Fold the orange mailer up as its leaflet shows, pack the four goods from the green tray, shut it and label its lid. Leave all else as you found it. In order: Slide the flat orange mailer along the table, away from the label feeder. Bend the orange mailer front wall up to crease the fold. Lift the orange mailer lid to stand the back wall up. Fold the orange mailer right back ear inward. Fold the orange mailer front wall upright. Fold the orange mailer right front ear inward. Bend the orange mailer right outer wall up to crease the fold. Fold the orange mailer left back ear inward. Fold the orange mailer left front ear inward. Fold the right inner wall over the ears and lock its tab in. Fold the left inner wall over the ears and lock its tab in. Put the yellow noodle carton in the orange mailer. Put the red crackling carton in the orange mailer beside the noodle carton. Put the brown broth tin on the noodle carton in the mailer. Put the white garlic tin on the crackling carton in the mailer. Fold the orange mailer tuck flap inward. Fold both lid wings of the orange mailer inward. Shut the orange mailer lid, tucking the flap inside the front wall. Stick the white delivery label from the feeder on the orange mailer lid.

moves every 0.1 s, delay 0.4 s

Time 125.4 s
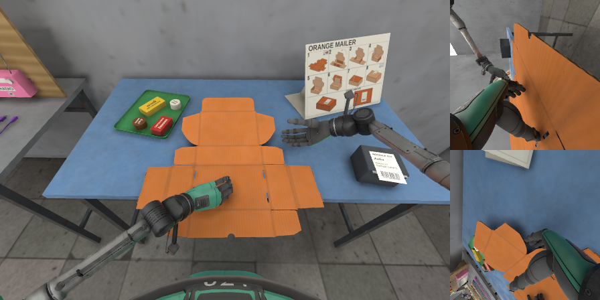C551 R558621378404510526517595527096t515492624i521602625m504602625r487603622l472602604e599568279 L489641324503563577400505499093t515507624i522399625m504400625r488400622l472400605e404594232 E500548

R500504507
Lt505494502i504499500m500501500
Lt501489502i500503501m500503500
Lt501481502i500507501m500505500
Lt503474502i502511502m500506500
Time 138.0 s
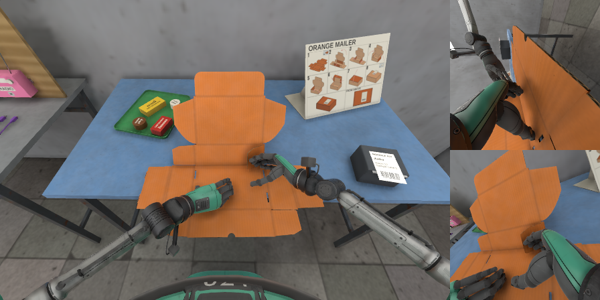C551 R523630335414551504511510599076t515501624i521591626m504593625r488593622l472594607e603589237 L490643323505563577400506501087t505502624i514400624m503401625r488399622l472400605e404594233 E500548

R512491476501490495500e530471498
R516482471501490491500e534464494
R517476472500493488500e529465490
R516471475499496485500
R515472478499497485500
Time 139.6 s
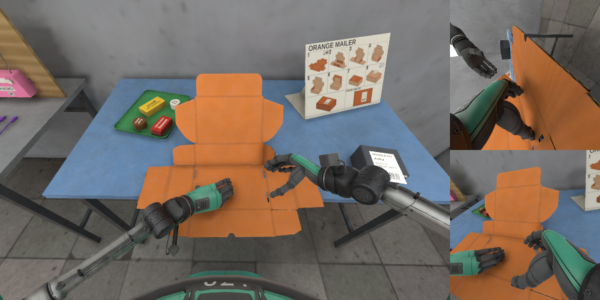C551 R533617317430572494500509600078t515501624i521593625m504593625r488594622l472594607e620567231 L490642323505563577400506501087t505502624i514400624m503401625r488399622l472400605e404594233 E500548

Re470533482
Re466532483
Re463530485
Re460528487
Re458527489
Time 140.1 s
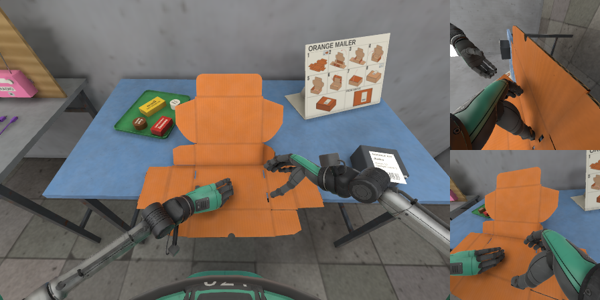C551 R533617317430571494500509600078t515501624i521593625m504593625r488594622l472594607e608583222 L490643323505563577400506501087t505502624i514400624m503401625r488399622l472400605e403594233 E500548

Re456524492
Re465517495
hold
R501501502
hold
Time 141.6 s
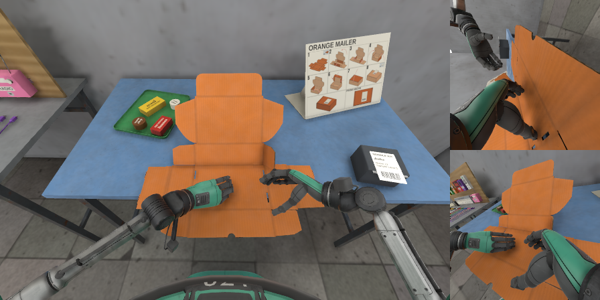C551 R531625303421560487479494598084t515497624i521596625m504596625r488597622l472597606e580595200 L489641324504574568400504501090t511504625i518399625m504400625r488399622l472400605e401592241 E500548

R495512480535511493500e464489481 L499500515475500502500
R494511482535511492500t500499500i500501500r500502500e468494490 L499500514476500501500
R494510485536511490500m500501500e477500498 L500500513478500501500t500499500i500503501
R495510488536511488500t500499500i500501500m500501500e487505505 L500501511480500501500
R495510491535510487500e496510511 L500506508485500501500t499498500
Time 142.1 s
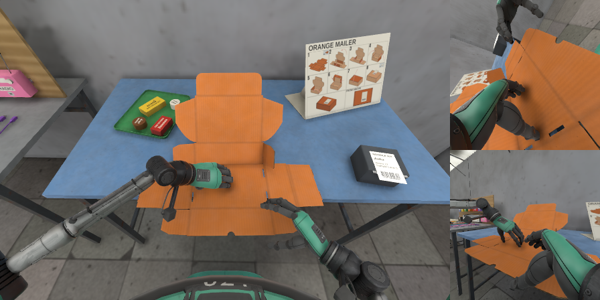C551 R529633288425557535488437577091t515494624i521600625m504599625r487600622l473598606e561586180 L490640329502595532400502500092t515506625i521398625m504400625r488399622l472400605e407590259 E500548

R495510494532509487500e498513515 L500512505490500501500t499499500
R497507497521506491500e498510511 L499513503495500501500
hold
R500501502 L498512501t499498501
hold
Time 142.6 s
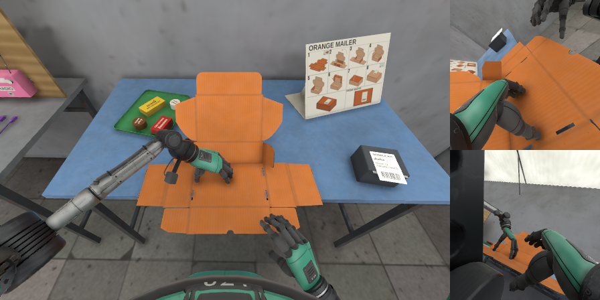C551 R527637283445534576483406530094t515493624i521601625m504601625r487601622l473599605e554588183 L490641333502600501400502500090t516506624i521401626m506401624r488399622l472400605e415588270 E500548

hold
hold
hold
L498511501
Lt498497500
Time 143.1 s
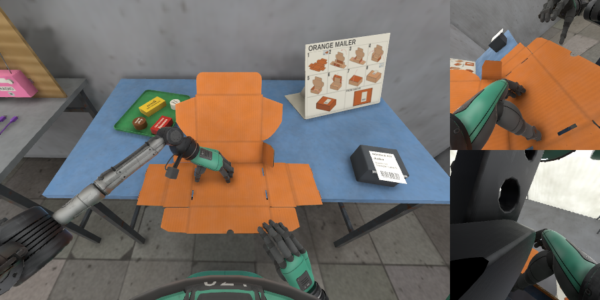C551 R527637283449527582479404518094t515493624i521601625m504601625r487601622l473599605e553590185 L490641334502600500400502501090t517507625i521401626m506402624r488399622l472400605e416588271 E500548

hold
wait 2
R499500514 Lt498498501
R499498526
R498495531 L498511501
R499491527499498499500
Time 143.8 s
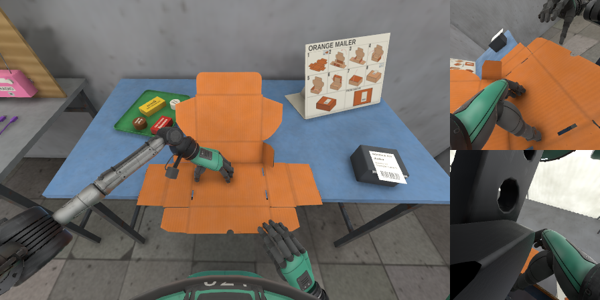C551 R527637283449527582479404518094t515493624i521601625m504601625r487601622l473599605e553590185 L490641334502600500400502501091t517507624i521401626m506402624r488399622l472400605e416588271 E500548

R498482519496493496500e520500501
R498474513493486493500 Lt499497500
R497470511491480492500
R497471514491477492500t499504501 Lt499496500i500501500
R496474519491475492500 Lt499497501
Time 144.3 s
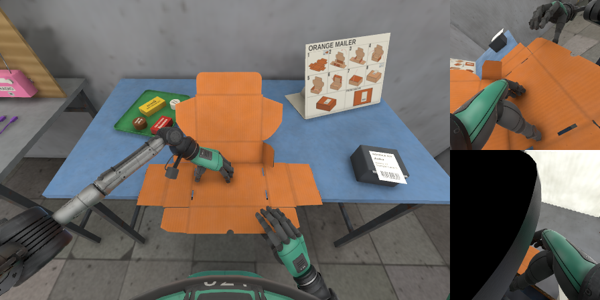C551 R526635293449527581478404518094t515493624i521601625m504601625r487601622l473599605e554593189 L490641333503600499400503501091t516507625i521401626m506402624r488399622l472400605e416588271 E500548

R495477523490474492500t498507502
R494481527490475490500t497508502e559500559 Lt499498501i501500500
R493485531490476489500t497508502e551497569 Li500499500
R492492535490477487500t496508502
R492498538490479486500t496507501
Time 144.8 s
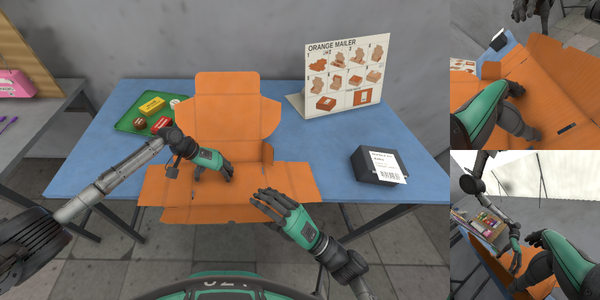C551 R524622299428547551457412521096t517488623i521601625m504601625r487601622l473599605e584592199 L490641334502600500400502500090t516507624i521401626m504401624r488399622l472400605e416588271 E500548

R493505537492483485500t495506501 Lt499496500i500501500
R494510535494487486500 Li500502500m500500501
R495514529496490489500t493504500
R496515523497492493500 Li500501500
R497511515499495496500t491501500 Lt499497501m500499502
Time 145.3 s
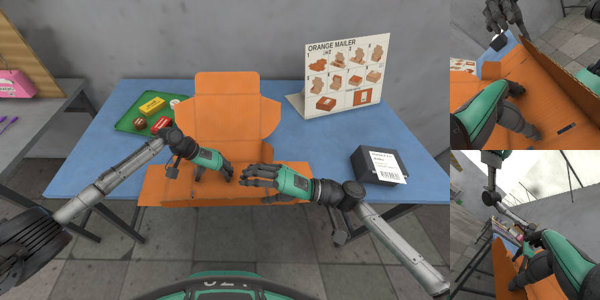C551 R520618311427566515435425515093t518493625i521601625m504601625r487601622l473599605e600591227 L490641334502600500400502500090t516506625i521401626m504401624r488399622l472400605e416588271 E500548

Li500499500
Rt491499499
Rt490498498 Lt499498500
R500502503501500501500t490497498
Rt490496498
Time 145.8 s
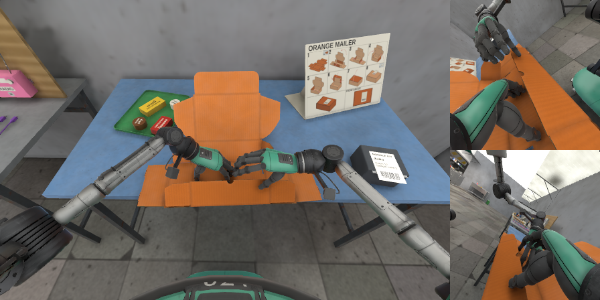C551 R519624322439579498421439508089t518497626i521601625m504601625r487601622l473599605e598590249 L490641334502600500400502500090t516507624i521402626m504401624r488399622l472400605e416588271 E500548

Rt490496498
Rt490495498
Rt490495498
Rt490494498
R500503503
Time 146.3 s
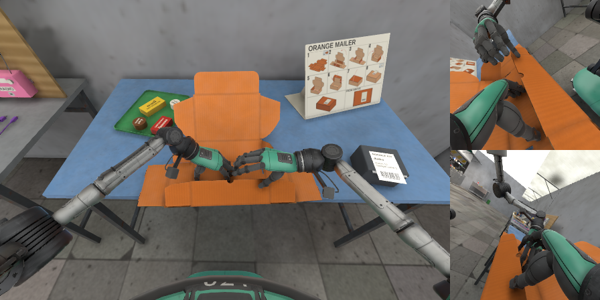C551 R519624322438579498421439509090t516496625i521601625m504601625r487601622l473599605e598590249 L490641334503600500400503500091t516507624i521401626m503401624r488399622l472400605e416588271 E500548

R501502501501500501500t490493497 Lt499499501
R503494489503504506500t490493497
R506486475505510511500t491493497
R507487466507514515500t495494497 L498511498
R509493464508517516500t502499500i500499500
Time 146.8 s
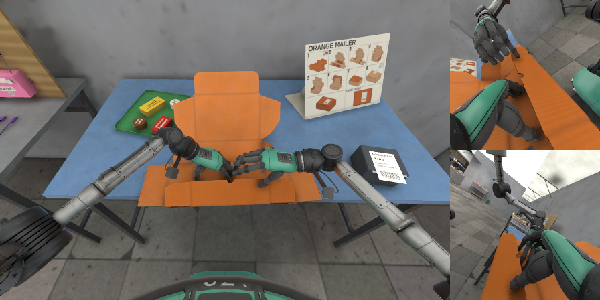C551 R519623322438579498422439509091t515495625i521601625m504601625r487601622l473599605e598590248 L490641334503600500400503500091t516507624i521401626m503401624r488399622l472400605e416588271 E500548

R513503468507519514500t502502501e490500429 Lt499498500
R520511473505521509500t506504502r500499500l499500500e485496433
R530519480501522503500t505508502i500498500m500498500e485491442
R540522487497522500500t505508502i500497501r500498500e486489452
R546522496497521499500t503501500i500499500m500499500l500501500e485492464
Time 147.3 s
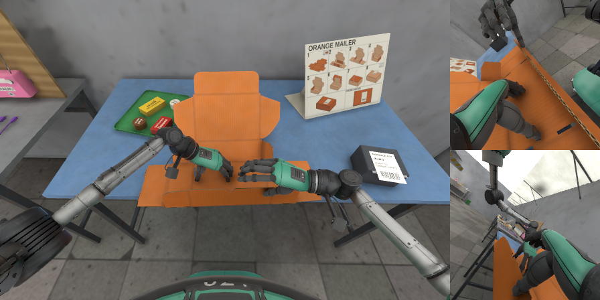C551 R522617309426564520438423516096t508489623i521601625m504601625r487601622l473599605e599590219 L490641334503600500400503500091t516507625i521401626m503402624r488399622l472400605e416588271 E500548

R545520503498519500500t501503500i500497500m500498500e483497475
R530513505499513500500t500498499i500500499m500499500
R513506503i500501500
hold
Lt499498500
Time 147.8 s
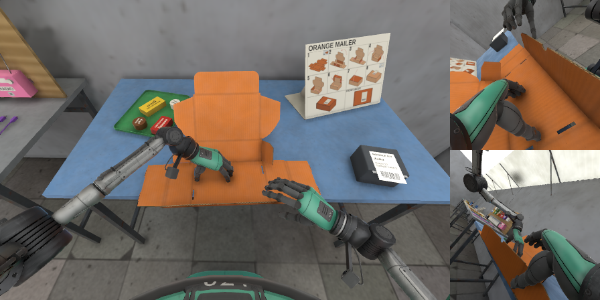C551 R539626302436561546450421536087t515496625i521598626m504599625r487599622l472598606e592586197 L490641334503600500400503500091t516507624i521401626m503401624r488399622l472400605e416588271 E500548

hold
R500501509500499499500
R501502523499497499500
R501502535498494498500 Lt499498501
R500501539498493498500e518508543 Lm501499501
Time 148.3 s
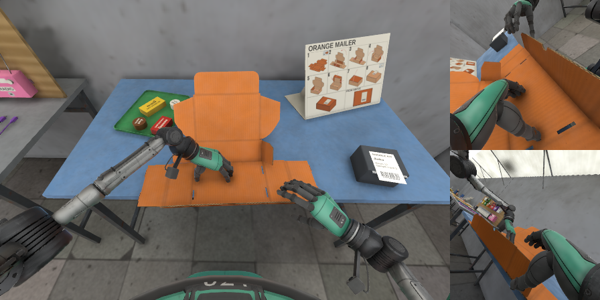C551 R545628303440562551453421540088t515495624i521599626m504598625r487599622l472599605e590587196 L490641334503600500400503500091t516507624i521401626m504401624r488399622l472400605e416588271 E500548

R495499537498491497500
R489497535498489496500
R482494531498485496500
R476491527498482496500
R472489519498480496500t499501501
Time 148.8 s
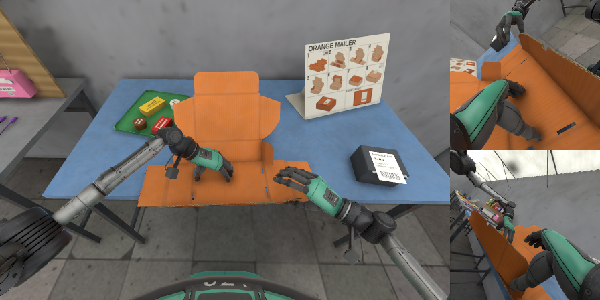C551 R544629317437565543447424537089t516495624i521599626m504598625r487599622l472599605e597590213 L490641334503600500400503500091t516507624i521401626m504402624r488399622l472400605e416588271 E500548

R469489509499479496500t499502501
R467492500499479496500
R466495494499481496500t499504501
R467498488499483496500e496498523
R470500482500485495500
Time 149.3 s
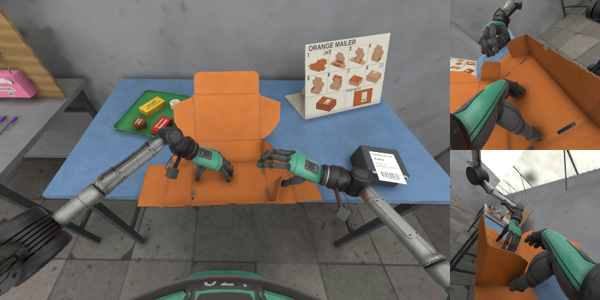C551 R534625327432570523434428523091t515493624i521599626m504598625r487599622l472599605e600591233 L490641334503600500400503500091t516507625i521401626m504401624r488399622l472400605e416588271 E500548

R476501478500487495500
R481502476500489494500t501502500
R488503480499493495500
R495502490t502501500
R499501498
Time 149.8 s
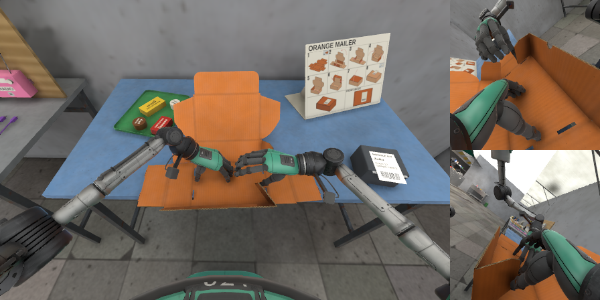C551 R517624319435576500424435500088t513495625i521599626m504598625r487599622l472599605e598590248 L490641334503600500400503500091t516507625i521401626m504401624r488399622l472400605e416588271 E500548

Rt503500500
R503499509500502502500
R509495522500505505500t502499499
R517493531500507507500
R523493533500508507500
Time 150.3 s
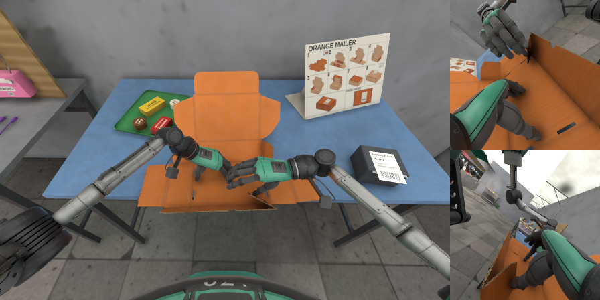C551 R515625314439579496421438496087t514497625i521599626m504598625r487599622l472599605e599590248 L490641334502600500400502500091t516507625i521401626m504401624r488399622l472400605e416588271 E500548

R527495530500509507500t500499500
R529495526500510507500t499499501
R533495518500511506500
R537495509501513506500e511497482
R540495503501514506500e514496475
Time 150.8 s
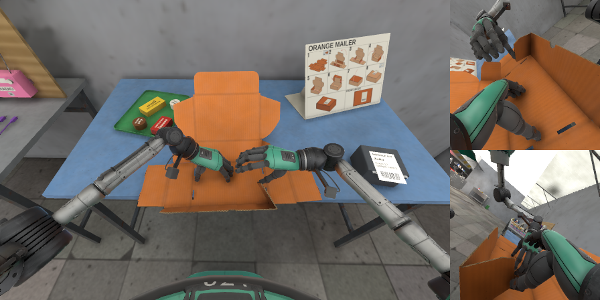C551 R523621327431572504428431504088t516496624i521599626m504598625r487599622l472599605e596591250 L490641334502600500400502500091t516507625i521401626m504401624r488399622l472400605e416588271 E500548

R540494500502514507500e511497473
R531495500501511505500
R516498501
R504501502500501501500
R500501502
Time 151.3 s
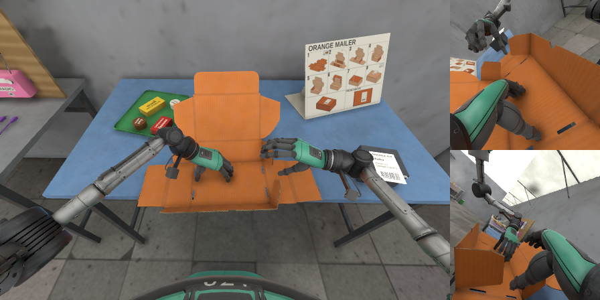C551 R541618332426563521439423517089t515495625i521599626m504598625r487599622l472599605e601590241 L490641334502600500400502500091t516507625i521401626m504401624r488399622l472400605e416588271 E500548

hold
hold
hold
R499500501
hold
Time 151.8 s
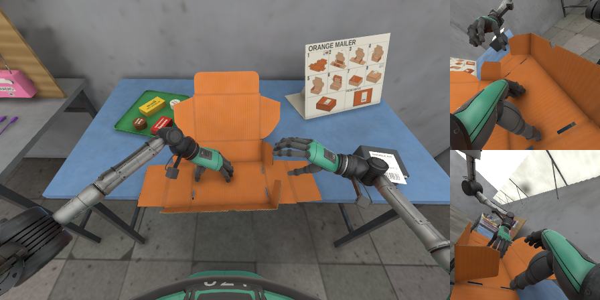C551 R545617332425561525442421520089t515495625i521599626m504598625r487599622l472599605e601590238 L490641334502600500400502500091t516507625i521401626m504401624r488399622l472400605e416588271 E500548

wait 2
R508503506490506493500r500499500l500499500
R515505512480511485500t500504501i500498500m500498500r500497500l500498501
R520506516476515481500t500501500r500499500l500501499
R519507516477517480500i499500500m500499500r500497500l500498501
R517509516478518479500t500503500i500499500m500499500
